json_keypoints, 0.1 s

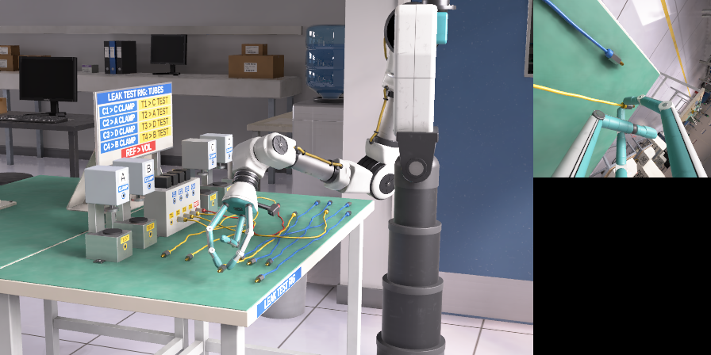R 410 185 43, 6 67 -74, 8 74 67, 37, tips 0 53 154, 11 3 199, -10 3 199. Base. Camera -22 1854 562, 20 -96 -18, -98 -20 0
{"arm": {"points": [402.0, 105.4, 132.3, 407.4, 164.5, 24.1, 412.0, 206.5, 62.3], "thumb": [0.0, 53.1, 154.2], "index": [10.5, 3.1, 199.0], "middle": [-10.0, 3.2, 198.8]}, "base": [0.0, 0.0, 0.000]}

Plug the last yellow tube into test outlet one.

{"arm": {"points": [404.2, 92.0, 150.3, 413.9, 156.4, 47.3, 418.8, 187.2, 75.6], "thumb": [0.0, 53.1, 154.1], "index": [2.7, 1.7, 196.8], "middle": [-3.0, 1.5, 196.3]}}
